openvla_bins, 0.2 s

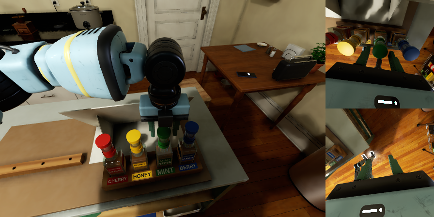R 438 36 323, 0 71 71, 99 11 -11, 49. L 3 66 394, 0 71 70, 100 -4 4, 52. Base. Head -1 45. Camera 574, 0 -71 -71

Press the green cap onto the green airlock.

128 128 128 128 128 128 113 128 127 127 128 128 128 120 128 128 128 128 128
